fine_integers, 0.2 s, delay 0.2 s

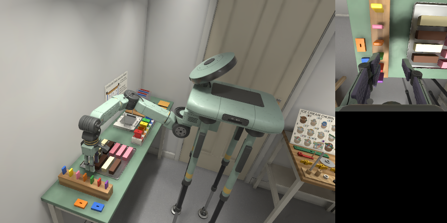R 581 415 169, 0 -1 -100, 4 -100 1, 46. Base. Camera 150 997 947, 15 -84 -53, -95 -26 14
58134,41507,16862,31360,574,2,4587,0,0,0

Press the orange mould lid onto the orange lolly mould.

58144,41479,16869,31364,571,3,4587,244,6681,-46
